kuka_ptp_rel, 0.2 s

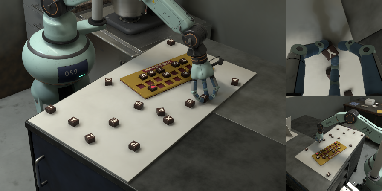R joints -26 53 66 -3 40 62, 642 315 952, 27 13 -95, 80 -58 15, 25, tips 0 -21 147, 14 9 145, -20 13 147. Torso joints 322. Base. Camera 1744 -714 1962, -69 46 -56, 54 84 3

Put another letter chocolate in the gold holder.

PTP_REL {A1 0.01, A2 -1.08, A3 0.19, A4 0.17, A5 0.87, A6 -0.41}
GRIP(10.1)
